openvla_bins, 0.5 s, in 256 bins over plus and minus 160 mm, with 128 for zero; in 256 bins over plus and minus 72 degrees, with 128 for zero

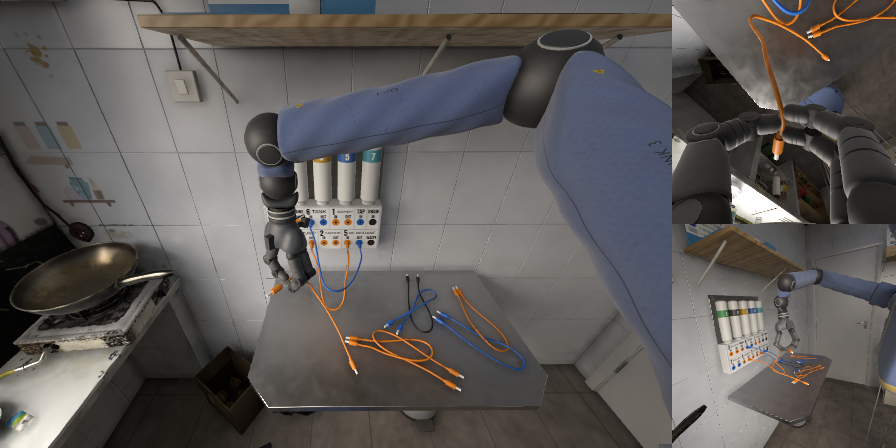R -118 149 624, 0 90 44, 80 26 -54, 0, tips 0 -15 159, 15 8 161, -15 9 160. Base. Head 7 31. Camera 772, 0 -86 -52

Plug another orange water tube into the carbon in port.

180 54 68 144 177 164 0 128 128 128 128 128 128 128 128 128 128 128 128 128 128
